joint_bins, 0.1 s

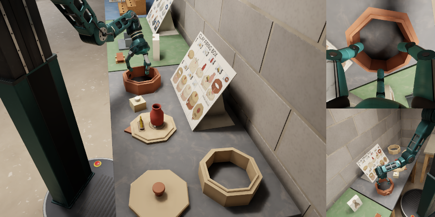R joints -85 24 67 -37 -108 -71, 180 396 103, 0 -1 -100, -86 52 -1, 83, tips 0 -50 152, 43 25 152, -43 25 152. Torso joints 806. Base. Camera 668 -616 725, -27 74 -62, 94 34 -1

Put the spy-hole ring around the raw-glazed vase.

128 128 127 128 128 128 144 128 128 128 128 128 128 128 128 128 128 128 128 128
